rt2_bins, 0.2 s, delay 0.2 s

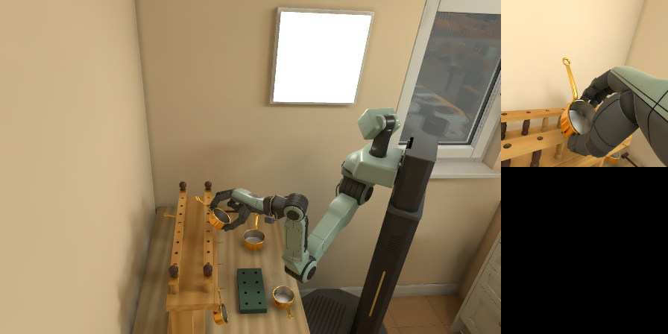R 435 506 371, 60 31 -74, 80 -24 55, 61, tips 20 16 149, 31 96 150, 8 97 150, -13 51 67. Base. Camera -58 1352 1147, 36 -78 -51, -89 -45 5

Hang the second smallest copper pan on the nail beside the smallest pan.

0 99 131 97 142 122 118 153 128 128 128 128 128 128 128 128 128 128 128 128 128 128 128
